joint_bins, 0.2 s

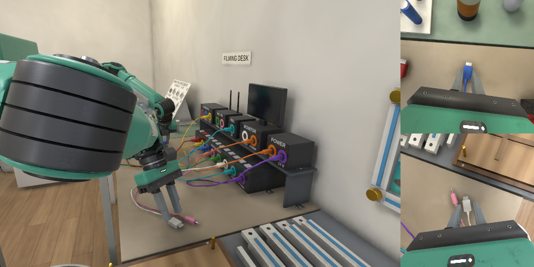R joints 89 54 -113 127 -123 90 -42, 474 -304 37, 22 -37 -90, -86 -51 0, 29. L joints 87 42 -110 99 -111 89 -35, 589 306 15, 5 42 -90, 99 -12 0, 20. Torso joints 620. Camera 360 -805 400, 34 89 -29, 94 -35 1

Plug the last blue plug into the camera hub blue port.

130 129 129 130 130 129 128 67 139 131 124 136 132 127 120 0 124
